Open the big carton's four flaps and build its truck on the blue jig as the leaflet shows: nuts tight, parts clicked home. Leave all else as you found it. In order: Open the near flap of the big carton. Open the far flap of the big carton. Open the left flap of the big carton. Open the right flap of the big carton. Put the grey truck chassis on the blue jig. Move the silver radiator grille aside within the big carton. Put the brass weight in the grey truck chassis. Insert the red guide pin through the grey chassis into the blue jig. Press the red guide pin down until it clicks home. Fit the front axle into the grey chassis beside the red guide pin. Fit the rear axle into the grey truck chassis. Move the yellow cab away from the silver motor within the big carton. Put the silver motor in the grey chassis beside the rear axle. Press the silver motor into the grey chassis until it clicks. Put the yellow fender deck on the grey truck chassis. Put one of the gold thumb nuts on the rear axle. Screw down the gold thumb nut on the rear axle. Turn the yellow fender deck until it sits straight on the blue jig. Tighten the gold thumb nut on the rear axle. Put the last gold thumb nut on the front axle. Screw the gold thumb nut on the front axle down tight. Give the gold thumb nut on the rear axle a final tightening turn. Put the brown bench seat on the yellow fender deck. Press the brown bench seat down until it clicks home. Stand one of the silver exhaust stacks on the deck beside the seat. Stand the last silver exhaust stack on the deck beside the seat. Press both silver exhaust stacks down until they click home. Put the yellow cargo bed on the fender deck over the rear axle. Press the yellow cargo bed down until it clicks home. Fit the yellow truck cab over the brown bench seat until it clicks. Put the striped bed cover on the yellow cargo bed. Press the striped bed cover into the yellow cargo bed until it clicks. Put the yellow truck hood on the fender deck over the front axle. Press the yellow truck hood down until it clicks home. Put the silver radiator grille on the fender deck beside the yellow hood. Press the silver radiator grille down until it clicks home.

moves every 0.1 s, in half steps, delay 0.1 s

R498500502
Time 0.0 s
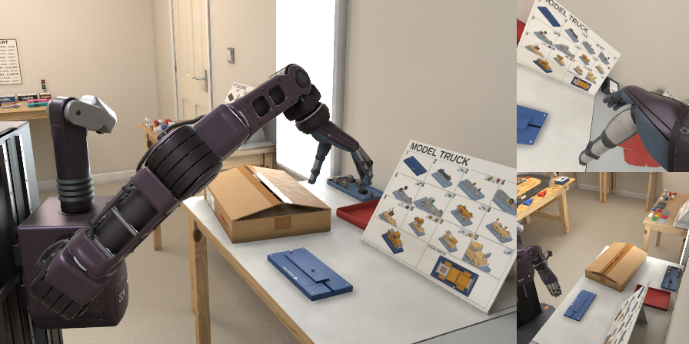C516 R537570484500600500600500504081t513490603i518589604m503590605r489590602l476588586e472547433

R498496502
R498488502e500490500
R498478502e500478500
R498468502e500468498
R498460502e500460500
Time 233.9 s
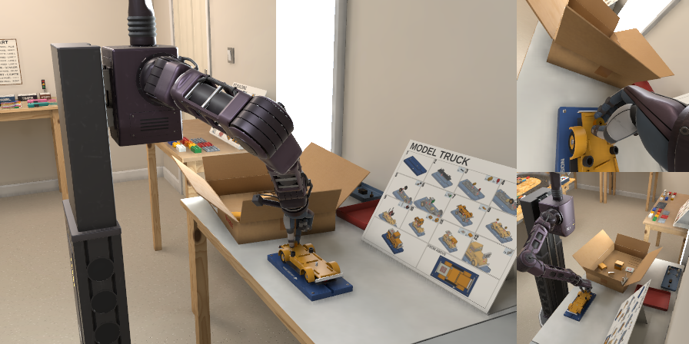C516 R521628543499600500533500595010t513526604i520548605m505550605r492536547l482535542e501542471

Rt501512496m500493497
Rt501510497i499497499m500494498
R500500502500500498500t501508498i499498500m500495498
hold
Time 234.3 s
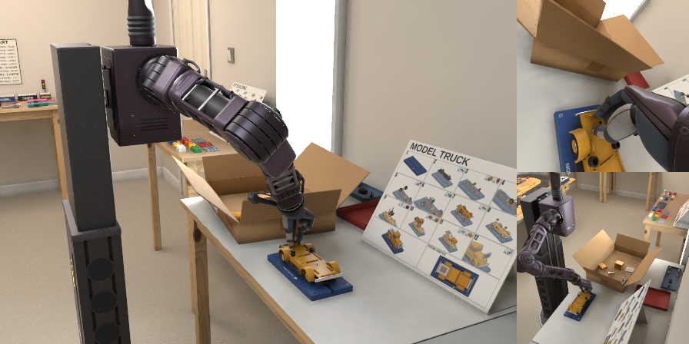C516 R521628543500600500544500590010t513526604i520548605m505550605r492536547l482535542e498544470

Ri499497499
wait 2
R500500500500498500500t500507498
R500500500500494500500t500503499i500499499m500498499
R500500500500494500500t500499500i500501500m500501500
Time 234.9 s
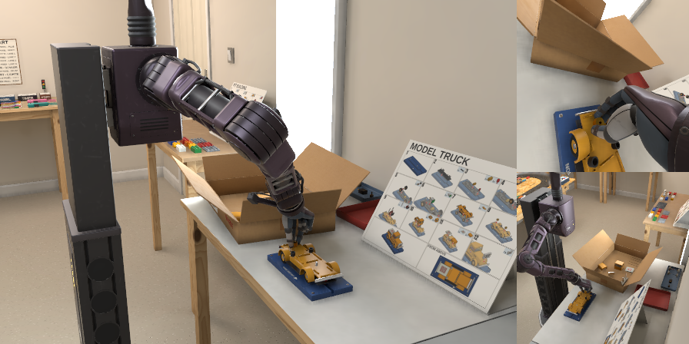C516 R521628543500600500544500590010t513526604i520548605m505550605r492536547l482535542e498544470

R500500500500490500500t500497500i500503500m500503500e498500498
R498498500498474500500t500495500i500505500m500505500
R498498500498458500500t500493500i500510500m500507500r500499503l500499503
R500498502500452500500t500497500i500509500
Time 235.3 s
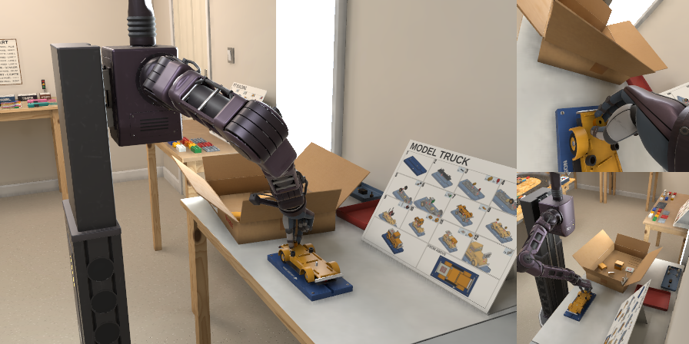C516 R521628543500600499534500594016t513523604i520551605m505553605r492536547l482535542e499544470

R500498502500450500500i500505500r500498506l501498505
R498496502500450500500r500499503l500499502
R496496503500448500500m501500500r500500503
R498496502500432500500r500500502l500500501
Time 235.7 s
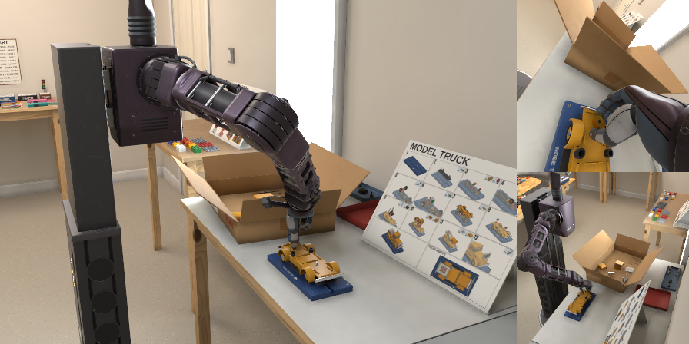C516 R521627543500600499500501600026t513520604i520559605m505558605r492534552l482533547e503541473

R498498502500412502500
R499498504500400502500r500500502
R499500504500394500500l500500501
R498500502500392500500r500500501l500500501
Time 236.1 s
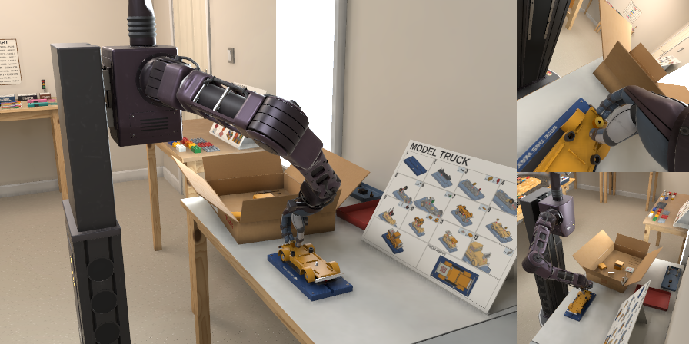C516 R521627543500600500445500583026t513520604i520559605m506558605r492535554l482533548e509544480

R498500500500390500500r500499501l500500501e549508569
R500500500498392500500l501500502e550498574
R500500502498394498500e551484582
R500502502498398498500e548474585
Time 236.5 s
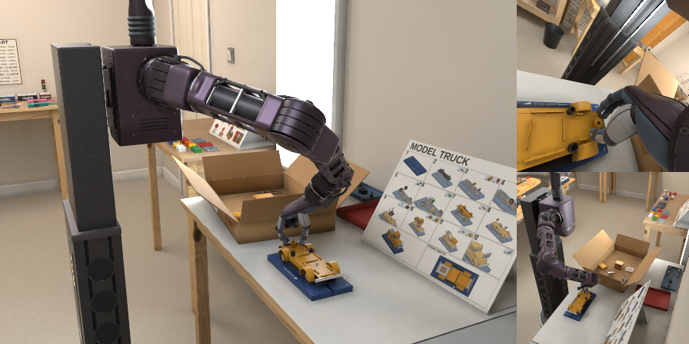C516 R521627543500600501402500521026t513520604i520559605m506558605r492534555l482533549e519546493

R500502500498402498500e538472579
R500504498498408498500e532472576
R500506500498416498500
R500504500498440500500
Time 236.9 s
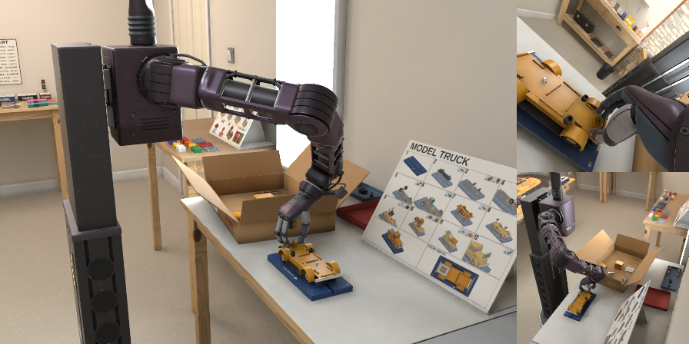C516 R521628543500600500412500453026t513520604i520559605m506558605r492534555l482533550e527540509

R498500500500474500500
hold
hold
hold
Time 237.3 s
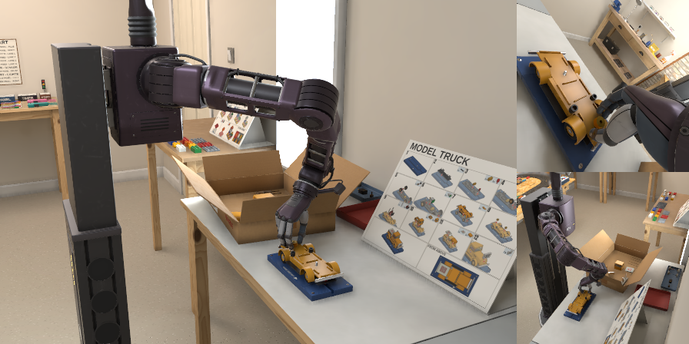C516 R521628543500600500428500431026t513520604i520559605m506558605r492534555l482533550e528540514

R496500501500502500500t500505500i500495500m500495500
R496500501500506500500
R496500501500508500500i500495500m500495500
R498498500500512500500t499504500i500495500m500495500
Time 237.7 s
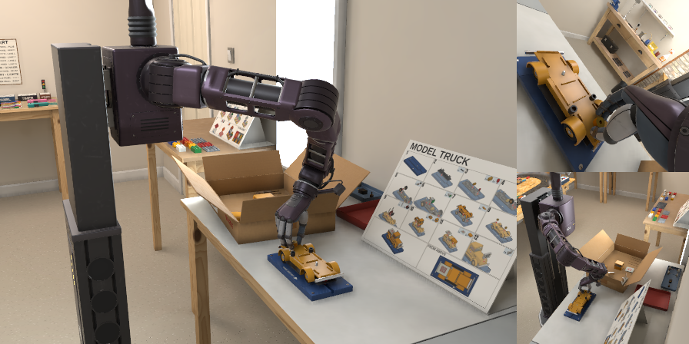C516 R521628543500600500426500433018t513524605i520555605m506554605r492534555l482533550e528540514

R498498500500530500500t500499500i500495500m500495500
R498500500500554500500t500499500i500495500m500495500
R498500500498576500500i500495500m500499500e487502460
R498500502500588500500i500495500
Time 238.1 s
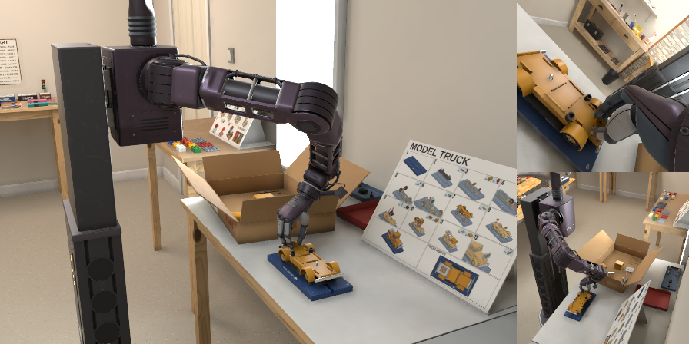C516 R521628542500600500410500456014t513523605i520549605m506550606r492534555l482533550e527541510

R499500504500596498500i500495500
R498500502500602498500t500503499i499498499m499497498e470500432
R498498502500604500500t500508498i499497498m499494498r500500499l500500499
R499498504502606500500t501512497i498496498m499493497r500500497l500500498
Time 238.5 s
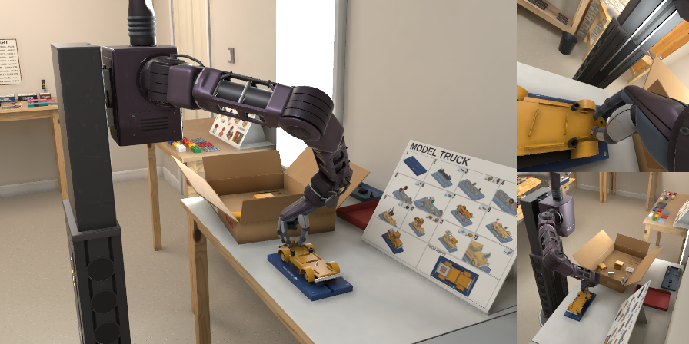C516 R521628542500600499403500526011t513524604i520546605m506551605r492534555l482533550e523541498

R499500506502606500500
R501500504500608500500t501511497m500493498l501500498
R501500504500606498500t500509497m500494498r500500498l501500498
R503500504500600498500t500510497i499496498r500500498e452496448
